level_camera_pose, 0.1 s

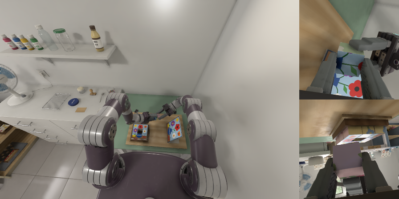R 76 738 452, -81 48 -35, 40 0 -92, 41. L 40 732 438, 81 47 35, 43 -88 19, 41. Base. Camera 870, 0 76 66, 100 0 0
R519684363419548465540500408041 L510683359581547535543412519041 B500500500

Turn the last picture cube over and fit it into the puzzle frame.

R519684363419548465540501408054 L510683360581547535543412519035
